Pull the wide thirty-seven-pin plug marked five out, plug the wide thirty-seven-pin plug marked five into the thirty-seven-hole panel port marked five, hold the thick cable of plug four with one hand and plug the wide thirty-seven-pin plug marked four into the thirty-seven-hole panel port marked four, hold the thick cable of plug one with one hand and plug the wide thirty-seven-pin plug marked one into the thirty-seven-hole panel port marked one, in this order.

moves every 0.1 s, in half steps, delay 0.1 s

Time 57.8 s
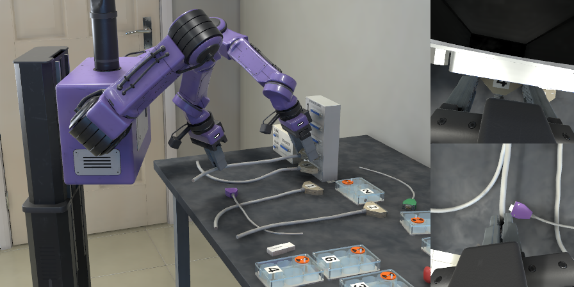C519 R502665674534591526562500422008e490566593 L563666699539591514532500405069e498591758

R508518503504500493500e496494517 L517508506
R506530502506500487500 L510504504500500500500
R506538502507500481500 L502500501499500502500
R504538500507500481500 L498498499
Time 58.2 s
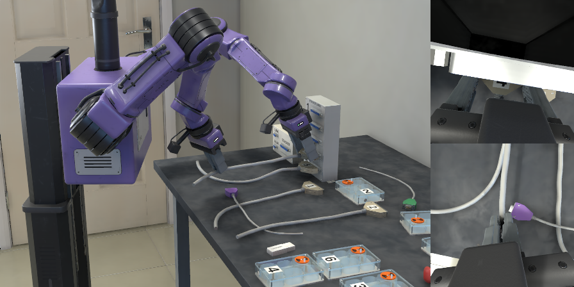C519 R502668674537589528562498422008e490565595 L563666699539591514532500405069e498591759

R502530501506500483500 L495496497499500502500
R502518501
hold
hold
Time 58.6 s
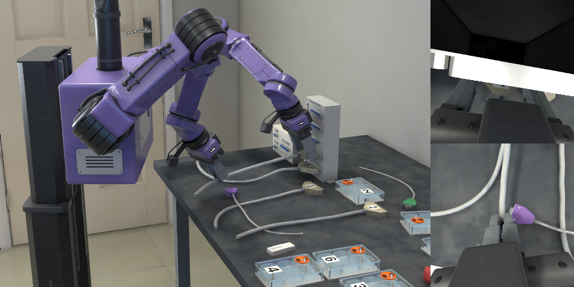C519 R502672674544584530562496422008e491566600 L563666699538592513532500405069e498590759

hold
hold
R500500500501500498526 L495496497499500502515
hold
hold
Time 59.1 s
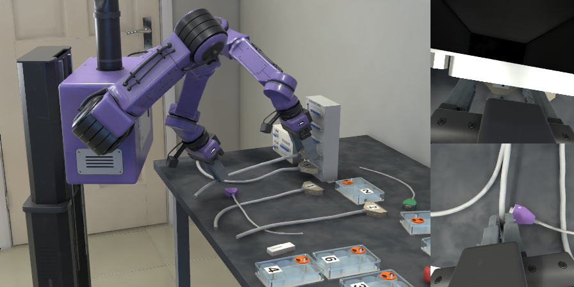C519 R502673674545584531562495422025e491566601 L562666699538592513532500405083e497590759

L498500499
hold
hold
hold
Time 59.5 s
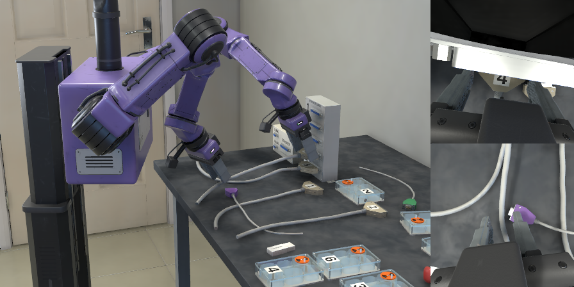C519 R502673674545584531562495422034e491566601 L562665699537592513533500405084e497590759

hold
R498492499 L497492498
R498484499 L492482495
R498466499500502500500 L481466485501500498500
R500448500501504498500 L475456472
R504424500505510496500 L474452448503496495500e508480472
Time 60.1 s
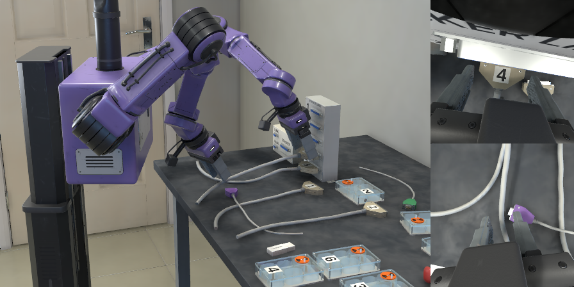C519 R502671674545584531562495422034e490565600 L561663698537592513533500405084e497589759

R509404501508514495500 L479460425503494492500e521478449
R513388501510520492500 L488486404504492490500
R517380504512524493500 L493516396505492489500
R517384504511524490500 L496548402505492489500
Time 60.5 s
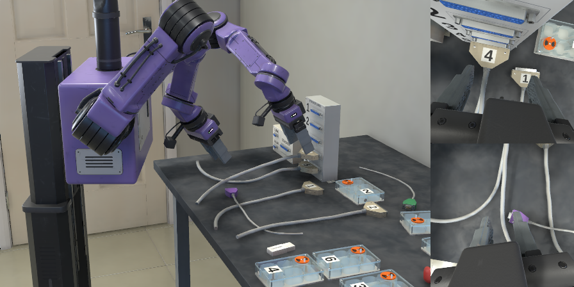C519 R503656674549582530556497417034e483559593 L557656688541590515535500406084e499585752

R514394504510522492500 L494564420504492490500
R511420502506516494500 L494562446501494491500
R508446503505510496500 L495548466
R503472502 L496528483
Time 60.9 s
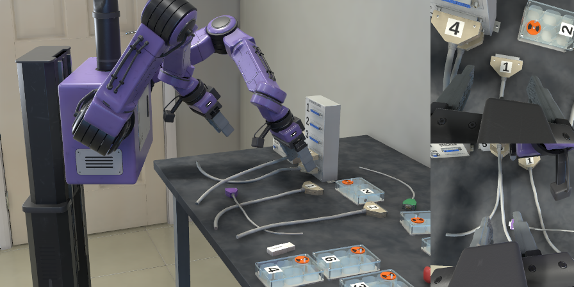C519 R505638675557577528545499411034e475554587 L556665674545587520539501408084e506587737

hold
L498504499500500500500
hold
L500500500
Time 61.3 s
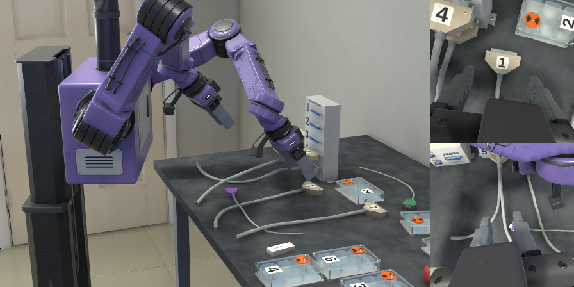C519 R506635675558577528543500410034e474553586 L555669672546587520540500408084e507589735

R500500500
L502504501
L505510503
L511522505
L519534507
L524544511
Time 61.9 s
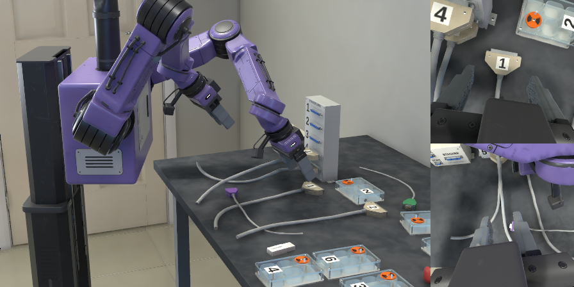C519 R506635675558577528543500410034e474553586 L556670672546587520540500408084e507590735

L527548513
L523544512
L520538510
L515528507
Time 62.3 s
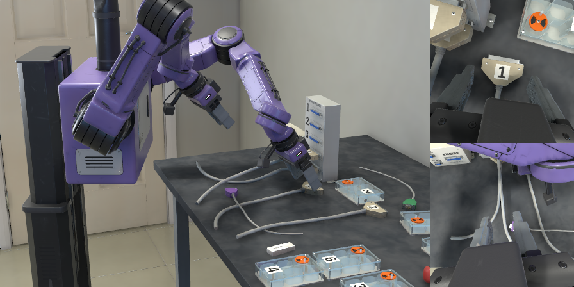C519 R506635675558577528543500410034e474553586 L560677674545587520540500408084e509594734

L510520504
L506510502
hold
hold
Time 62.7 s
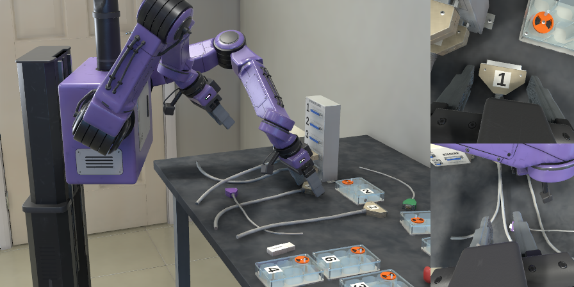C519 R506635675558577528543500410034e474553586 L562681674546587520540500408084e510597734

hold
L500500500500500500460
L500500500500500500460
L500500500500500500460
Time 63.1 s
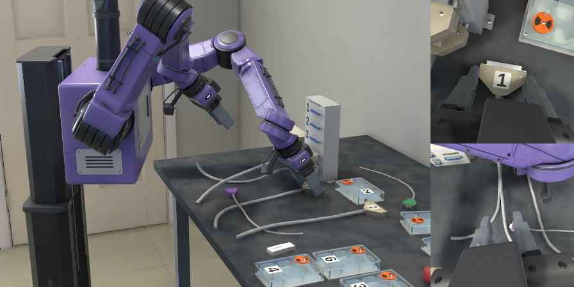C519 R506635675558577528543500410034e474553586 L562681674546587520540500408069e510597734

L500500500500500500490
L500500500500500500490
L500500500500500500490
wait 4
L500494500502500497500
L503486499503500492500
L508470495508500484500
L514456492511502476500
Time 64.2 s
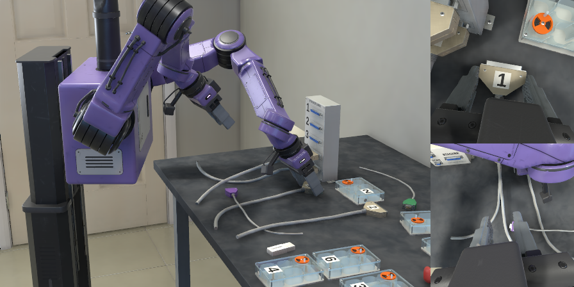C519 R506635675558577528543500410034e474553586 L562681675547586521540500408069e509596733

L526444488514504466500e496470469
L536434488516506463500
L549428486518506461500
L556422491516506463500
